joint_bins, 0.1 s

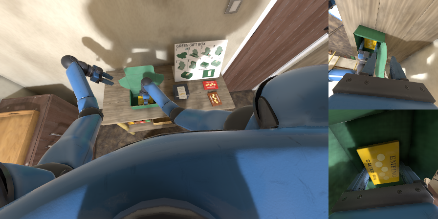R joints -22 25 64 10 -83 -61, 551 18 819, 3 20 -98, -99 14 0, 84. L joints 11 41 66 36 -111 -89, 644 204 1019, -2 -56 -83, 100 -1 -2, 40. Torso joints 734. Base. Head -16 67. Camera 87 -16 1635, 37 -11 -92, -28 -96 0

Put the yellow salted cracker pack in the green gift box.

128 128 128 128 128 128 255 128 128 128 128 128 128 109 128 128 128 128 128 128
